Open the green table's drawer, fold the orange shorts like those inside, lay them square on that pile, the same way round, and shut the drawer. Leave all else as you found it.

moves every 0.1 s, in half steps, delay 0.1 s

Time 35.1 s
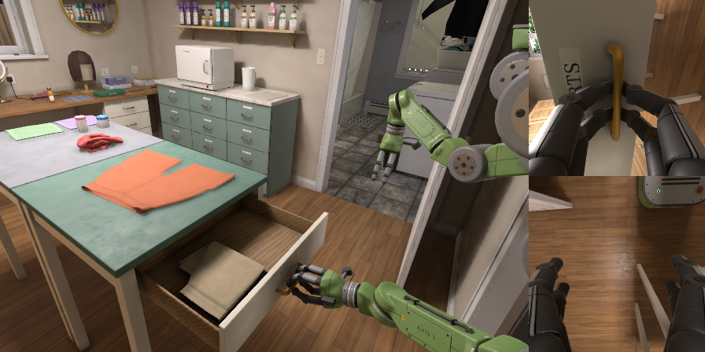C527 R618609491500600500443500418126t518426647i518574647m482574647r482426647e643569422 L529652396421531554526595483000t518506645i518496644m482497644r482503645e602592301

L519496487
L519496487
L519496487
L519496487
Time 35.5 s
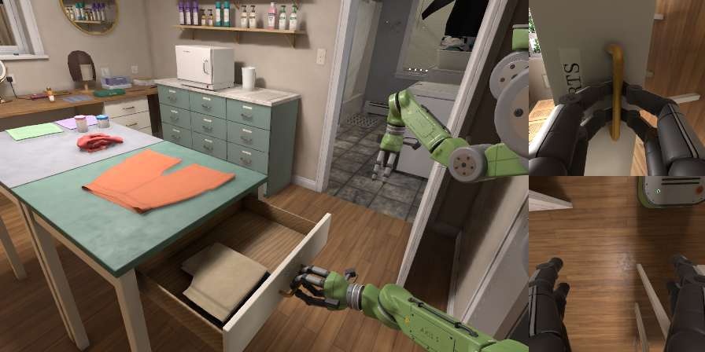C527 R618609491500600500443500418126t518426647i518574647m482574647r482426647e643569422 L531652395422531554526595483000t518506645i518496644m482497644r482503645e601591299

L519496487
L519496487
L519496487
L519496487
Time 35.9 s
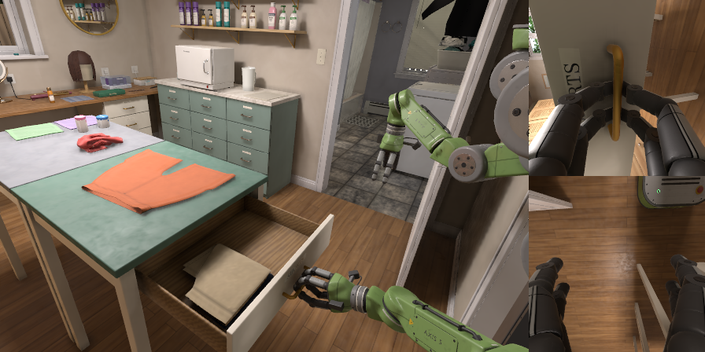C527 R618609491500600500443500418126t518426647i518574647m482574647r482426647e643569422 L533652394422531554526595483000t518506645i518496644m482497644r482503645e600591297

L519496487
L519496487
L519496487
L517496487
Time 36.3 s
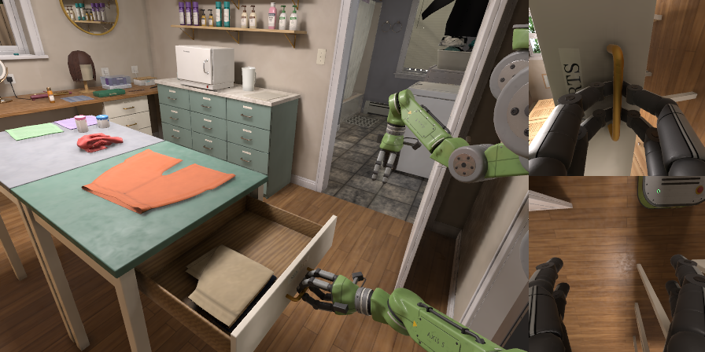C527 R618609491500600500443500418126t518426647i518574647m482574647r482426647e643569422 L536652392422531554526595483000t518505645i518496644m482497644r482503645e598590295

L517496487
L519496487
L519496487
L516496488
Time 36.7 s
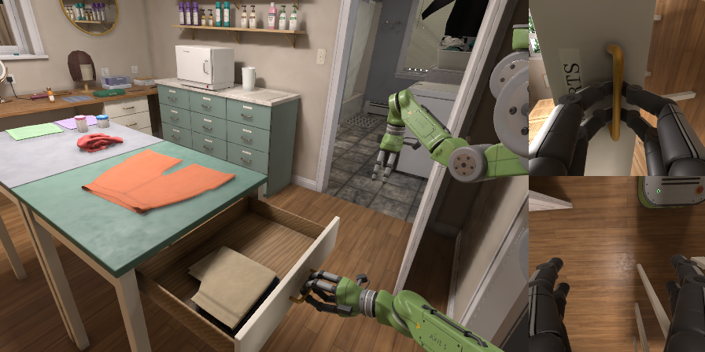C527 R618609491500600500443500418126t518426647i518574647m482574647r482426647e643569422 L538652391422531554526595483000t518505645i518496644m482497644r482503645e596590293

hold
hold
hold
L511496493
L514496490
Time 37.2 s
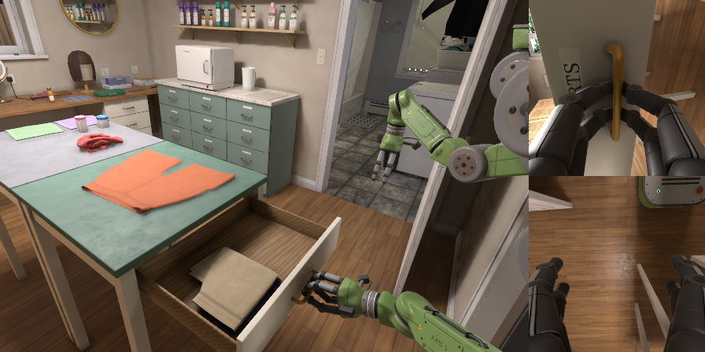C527 R618609491500600500443500418126t518426647i518574647m482574647r482426647e643569422 L539652390421531554526595483000t518505645i518496644m482497644r482503645e594589293

L516496490
L517496487
L517496487
L517496487
